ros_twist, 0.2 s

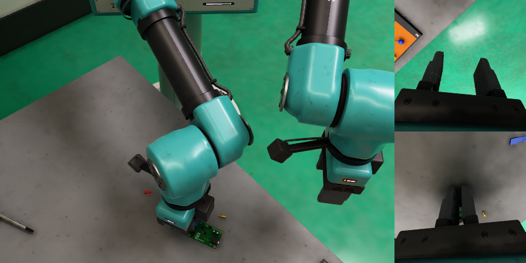R 810 25 16, 1 3 -100, -89 46 1, 9. L 797 259 120, 0 0 -100, -98 17 0, 50. Camera 1102 35 685, -59 2 -81, 3 100 0

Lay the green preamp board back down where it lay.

right_twist: {linear: {x: 0.000, y: 0.000, z: 0.000}, angular: {x: 0.00, y: 0.00, z: 0.00}}
right_gripper: {position: 0.024}
left_twist: {linear: {x: 0.000, y: 0.000, z: 0.000}, angular: {x: 0.00, y: 0.00, z: 0.00}}
left_gripper: {position: 0.050}
